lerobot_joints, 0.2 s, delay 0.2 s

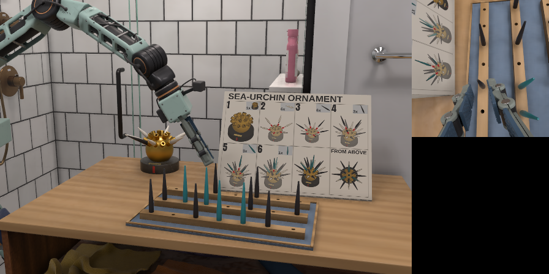R joints 6 52 -28 70 48 39 -46, 744 -238 125, 50 -5 -86, -8 -100 0, 26. Torso joints 375. Base. Camera 685 -1342 425, 5 97 -22, 100 -5 0
{"j1.pos": 5.9, "j2.pos": 52.2, "j3.pos": -27.9, "j4.pos": 70.2, "j5.pos": 48.0, "j6.pos": 39.1, "j7.pos": -45.8, "grip.pos": 19, "t1.pos": 374.7, "forward.pos": 0.0, "left.pos": 0.0, "turn_left.pos": 0.0}

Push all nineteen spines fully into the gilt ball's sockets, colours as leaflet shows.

{"j1.pos": 7.2, "j2.pos": 58.7, "j3.pos": -25.8, "j4.pos": 67.3, "j5.pos": 51.7, "j6.pos": 35.2, "j7.pos": -48.6, "grip.pos": 19, "t1.pos": 374.9, "forward.pos": -0.1, "left.pos": -0.2, "turn_left.pos": 0.0}
